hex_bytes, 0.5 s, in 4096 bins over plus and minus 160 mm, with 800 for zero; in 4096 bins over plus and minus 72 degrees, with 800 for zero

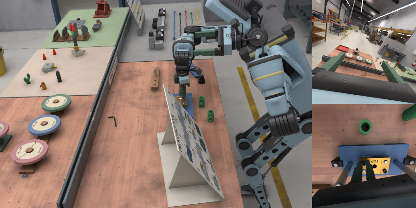R 82 939 1540, 1 100 -1, 15 -1 -99, 11. L 120 501 1173, -99 7 16, 14 -16 98, 110. Base. Camera 1013, -4 54 84, 100 7 0

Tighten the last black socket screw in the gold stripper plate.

7FD80580E7FF7F9E9DFEE800800800800800800000800800800
